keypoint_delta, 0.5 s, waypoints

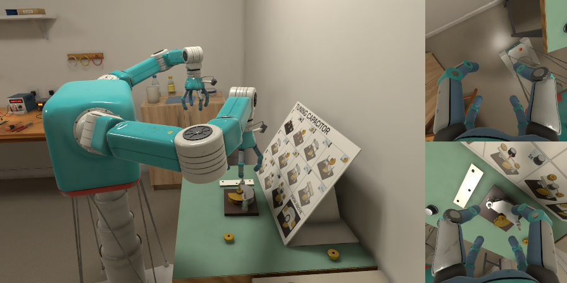R 77 408 763, 0 100 0, -15 0 -99, 72, tips 0 -43 123, 42 0 123, 0 43 123, -42 0 123. L -84 326 1196, 0 100 0, 46 0 -89, 80, tips 0 46 123, 47 0 124, 0 -47 124, -47 0 124. Base. Camera 1376, -1 39 92, 100 3 0

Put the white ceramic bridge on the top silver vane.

R493550592422502477581500518t500499500i502500500m500502500r498500500 L500500500502500496498500504t500500500i500500500m500500500r500500500 B500500500
